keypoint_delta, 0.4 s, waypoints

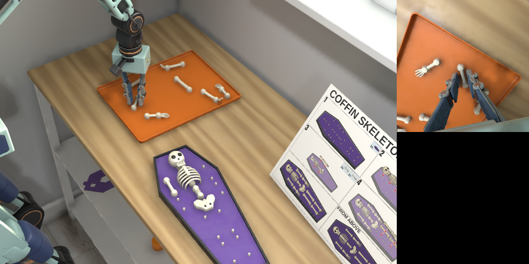R -182 1100 1230, 0 100 1, -98 0 19, 21. Base. Camera 1930, 0 71 70, 100 -1 0

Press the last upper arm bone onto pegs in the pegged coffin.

R500500500480501505521501497 B500500500
